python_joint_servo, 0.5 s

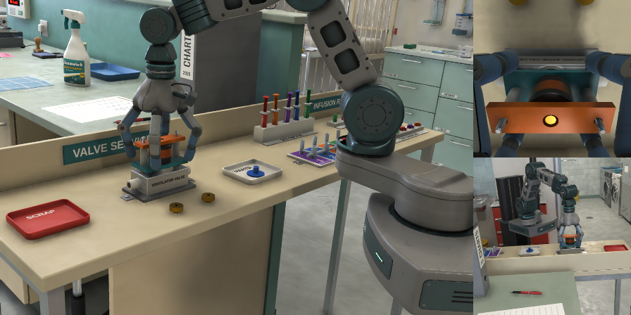R joints 49 -42 26 90 0 64 -7, 584 -174 86, -1 0 -100, 100 1 -1, 100, tips 0 -60 157, 59 0 157, 0 59 157, -59 0 157. Torso joints 589. Base. Camera 437 852 439, -1 -94 -33, -100 -1 6
arm.servo_j([0.856, -0.739, 0.448, 1.577, 0.002, 1.122, -0.127])
arm.gripper.move(0.100)
arm.move_thumb(0.000, -0.060, 0.157)
arm.move_index(0.059, 0.000, 0.157)
arm.move_middle(0.000, 0.059, 0.157)
arm.move_ring(-0.059, 0.000, 0.157)
torso.move(0.589)
base.move(0.000, 0.000, 0.000)

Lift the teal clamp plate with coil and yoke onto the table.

arm.servo_j([0.879, -0.768, 0.474, 1.599, 0.003, 1.071, -0.120])
arm.gripper.move(0.068)
arm.move_thumb(0.000, -0.044, 0.157)
arm.move_index(0.042, 0.000, 0.156)
arm.move_middle(0.000, 0.042, 0.156)
arm.move_ring(-0.042, 0.000, 0.156)
